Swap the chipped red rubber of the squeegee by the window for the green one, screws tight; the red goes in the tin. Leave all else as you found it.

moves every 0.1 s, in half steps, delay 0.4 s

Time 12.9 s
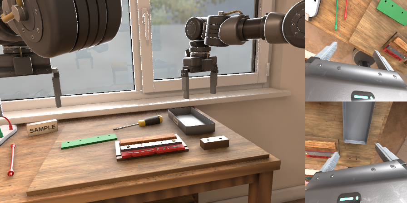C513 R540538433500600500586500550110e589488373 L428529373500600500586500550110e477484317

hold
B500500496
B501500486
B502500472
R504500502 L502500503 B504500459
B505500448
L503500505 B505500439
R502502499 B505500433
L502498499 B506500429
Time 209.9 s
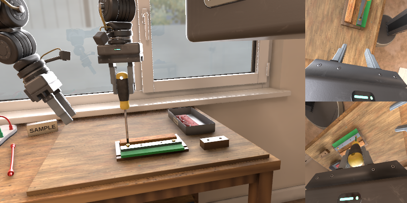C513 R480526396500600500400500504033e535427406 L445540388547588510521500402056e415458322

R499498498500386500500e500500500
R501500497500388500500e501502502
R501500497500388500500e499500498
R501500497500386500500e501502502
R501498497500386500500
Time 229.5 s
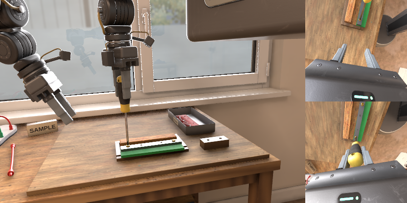C513 R479528395500600500549500413033e535435408 L445540388547588510521500402056e415458322

R501504502500616500500e500502500
R501504502500616500500e501504502
R501504502500616500500e501502502
R503504501500616500500e500500500
R503504501500616500500e501502502
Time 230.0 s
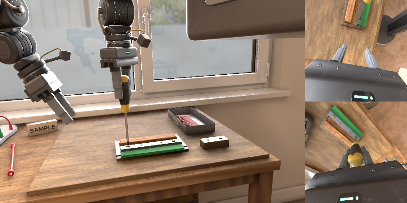C513 R479528396500600500451500413033e535439410 L445540388547588510521500402056e415457322

R503504501500616500500e501502502
R503504501500618500500e502504503
R503504501500618500500e501504502
R502504499500616500500e501502502
R502504499500614500500e501504502
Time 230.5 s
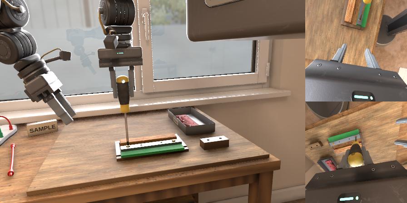C513 R480528396500600500400500496033e536439410 L445540388547588510521500402056e415458322

R502504499500616500500e501502502
R502504499500618500500e499498498
R502504499500610500500e500500500
R502504499500570500500
R502504499500528500500
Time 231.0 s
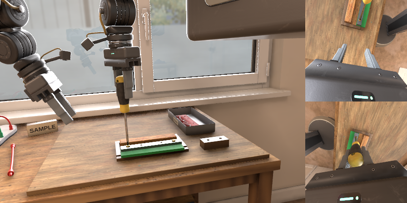C513 R480528396500600500444500583033e536439410 L445540388547588510521500402056e415457322

hold
hold
R501496502499496498500
R501488502499486498500
R499488503500450500500
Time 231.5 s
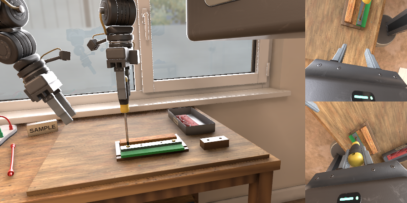C513 R480528395500600500514500599033e536439411 L445540388547588510521500402056e415457322

R500494500500412500500
R500496500500392500500e498468488
R498498501500386500500
R498498501500386500500
R498500501500386500500e495470482
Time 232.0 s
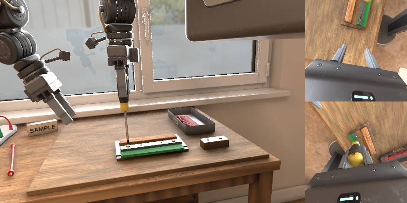C513 R480527396500600500498500600033e536437410 L445540388547588510521500402056e415457322

R498500501500388500500e499480489
R500498500500388500500e501492497
R499498498500386500500e500500500
R499498498500386500500e500500500
R499500498500388500500e499500498
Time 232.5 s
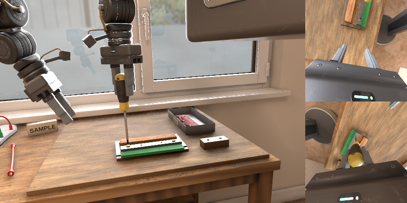C513 R480527396500600500415500552033e535429406 L445540388547588510521500402056e415458322

R499500498500388500500e499498498
R499500498500388500500e499498498
R499500498500386500500e500502500
R501500497500386500500e502504503
R502498499500386500500
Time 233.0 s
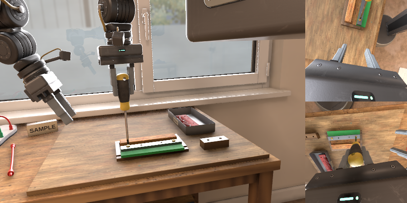C513 R480527396500600500410500455033e535429406 L445540388547588510521500402056e415458322

R502498499500386500500e499496498
R501498497500386500500e501502502
R501500497500388500500e501502502
R502502499500388500500e500500500
R502502499499388498500e500500500
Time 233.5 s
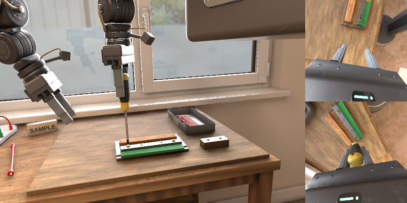C513 R480527396500600500491500400033e535428405 L445540388547588510521500402056e415457322

R503500501499388498500e500500500
R503500501500386500500e501500502
R502502499500394500500
R502508499500432500500
R502512499500474500500
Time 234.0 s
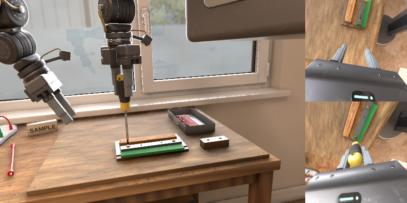C513 R480527395500600500580500439033e535428405 L445540388547588510521500402056e415457322

R500510500
hold
hold
hold
R500508500500534500500
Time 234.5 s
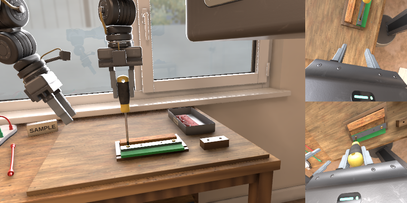C513 R480528395500600500600500506033e534428405 L445540388547588510521500402056e415457322

R500508500500568500500
R500508500500586500500
R499508503498588501500
R499508503498586501500
R501508502500586500500
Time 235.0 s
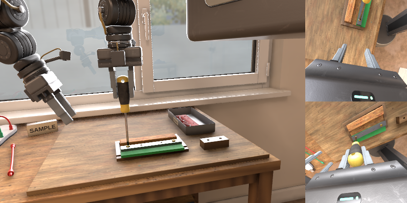C513 R480528395500600501600500491033e534428405 L445540388547588510521500402056e415458322

R500508500500588500500
R499508503500588500500
R499508503500590500500
R501508502500588500500
R501508502500588500500e504512507
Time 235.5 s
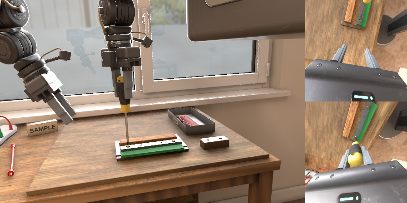C513 R480528395500600500566500425033e535434408 L445540388547588510521500402056e415458322

R501508502500588500500e502506503
R501508502500588500500e500500500
R501508502500588500500e502506503
R501508502500588500500e501504502
R501508502500588500500e502506503
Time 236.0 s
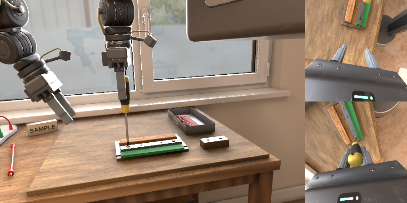C513 R479528395500600500495500400033e535439410 L445540388547588510521500402056e415458322

R501508502500588500500e501502502
R501508502500588500500e501504502
R501508502500588500500e500502500
R501508502500586500500e502506503
R501508502500588500500e502508503
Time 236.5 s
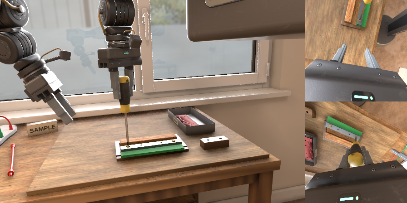C513 R480528396500600500427500432033e535439410 L445540388547588510521500402056e415458322

R503508501500590500500e502506503
R503508501500588500500e502504503
R503508501500586500500e502504503
R501508502500588500500e501504502
R500508500500588500500e501504502
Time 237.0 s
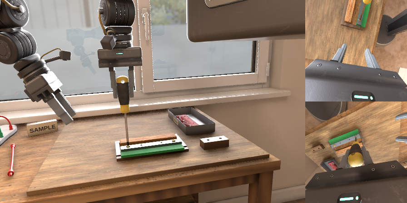C513 R480528396500600500400500502033e536439410 L445540388547588510521500402056e415458322

R502508499500588500500e498512501
R502508499500584500500e501504502
R501508502498568501500e501502502
R498500501500476500500e500500500
hold
